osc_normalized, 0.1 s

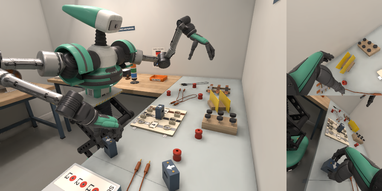R 352 -331 857, -2 1 -100, 34 94 0, 42, tips 14 18 125, 23 75 126, 7 75 125, -10 40 66, -21 39 60. L 565 249 1087, 0 0 -100, -100 0 0, 96, tips 15 12 123, 21 -106 124, 4 -106 125, -13 -107 122, -28 -104 102. Base. Camera 718 -676 1216, -47 81 -36, 87 49 -6

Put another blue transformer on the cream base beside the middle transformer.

[0.000, 0.000, 0.000, 0.000, 0.000, 0.000, 0.39, 0.003, 0.042, 0.000, 0.000, -0.038, 0.000, 0.000, -0.035, 0.000, 0.000, 0.000, 0.000, 0.000, 0.000, 0.000, 0.000, 0.000, 0.000, 0.000, 0.000, 0.000, -1.00, 0.000, 0.000, 0.000, 0.000, 0.000, 0.000, 0.000, 0.000, 0.000, 0.000, 0.000, 0.000, 0.000, 0.000, 0.000, 0.000, 0.000, 0.000]
